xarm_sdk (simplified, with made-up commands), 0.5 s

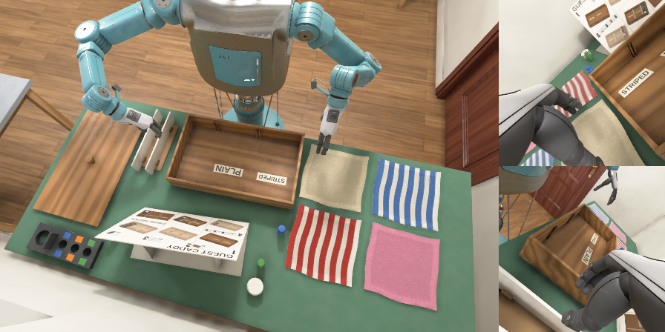R 445 -271 151, 1 0 -100, 7 100 0, 38, tips 16 18 125, 21 72 126, 4 71 125. L 364 363 180, 0 0 -100, -100 0 0, 96, tips 15 12 123, 21 -106 124, 4 -106 125. Base. Camera 862 242 1063, -36 -12 -93, -21 98 -4
right.set_servo_cartesian([444.9, -271.2, 150.8, 179.7, 0.3, 175.9])
right.set_gripper_position(340)
right.move_thumb(15.5, 18.1, 124.7)
right.move_index(20.9, 71.8, 125.6)
right.move_middle(4.3, 71.3, 125.3)
left.set_servo_cartesian([363.6, 363.1, 179.8, 179.9, -0.1, -90.1])
left.set_gripper_position(850)
left.move_thumb(15.1, 12.0, 123.1)
left.move_index(21.2, -105.6, 124.2)
left.move_middle(4.1, -106.2, 125.3)
base.move(0.0, 0.0, 0.0)

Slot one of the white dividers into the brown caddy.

right.set_servo_cartesian([443.9, -274.5, 114.7, 179.9, 0.1, 177.2])
right.set_gripper_position(296)
right.move_thumb(15.6, 22.7, 124.7)
right.move_index(20.9, 70.9, 125.5)
right.move_middle(4.3, 72.1, 125.3)
left.set_servo_cartesian([363.6, 363.2, 179.7, 179.9, -0.1, -90.0])
base.move(-0.3, -0.1, 0.0)
